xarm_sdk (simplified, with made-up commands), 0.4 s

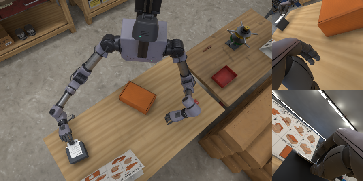R 627 -443 876, 73 42 -53, 46 27 85, 4, tips 15 39 125, 21 58 126, 5 59 126, -11 40 66, -27 38 59. L 405 272 905, 1 7 -100, -11 99 7, 74, tips 15 -2 124, 25 -91 125, 5 -91 126, -15 -91 122, -37 -90 109. Base. Camera 819 -44 2190, -43 2 -90, -6 100 5
right.set_servo_cartesian([627.4, -442.9, 875.9, 122.1, 0.1, 120.1])
right.set_gripper_position(39)
right.move_thumb(14.8, 39.0, 124.8)
right.move_index(21.4, 58.2, 125.5)
right.move_middle(5.0, 58.6, 125.9)
right.move_ring(-11.3, 40.0, 66.3)
right.move_little(-27.1, 37.8, 59.5)
left.set_servo_cartesian([405.4, 271.6, 905.0, 176.2, 0.7, -173.8])
left.set_gripper_position(657)
left.move_thumb(15.2, -1.9, 124.1)
left.move_index(24.5, -91.1, 125.5)
left.move_middle(5.0, -91.1, 125.7)
left.move_ring(-14.8, -91.4, 121.7)
left.move_little(-37.0, -89.8, 108.8)
base.move(0.0, 0.0, 0.0)

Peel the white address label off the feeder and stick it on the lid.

right.set_servo_cartesian([628.0, -442.3, 875.8, 122.1, 0.1, 120.1])
right.set_gripper_position(3)
right.move_thumb(16.4, 52.7, 119.7)
right.move_index(20.4, 49.9, 122.4)
right.move_middle(5.0, 49.6, 121.8)
right.move_ring(-11.3, 40.0, 63.3)
right.move_little(-27.1, 37.8, 56.4)
left.set_servo_cartesian([405.7, 271.9, 905.2, 176.2, 0.8, -173.8])
left.set_gripper_position(658)
left.move_thumb(15.1, -1.6, 124.1)
left.move_index(24.4, -91.3, 125.5)
left.move_middle(5.0, -91.6, 125.0)
left.move_ring(-14.9, -91.6, 121.7)
left.move_little(-37.4, -91.5, 108.9)
base.move(-0.1, 0.1, 0.0)
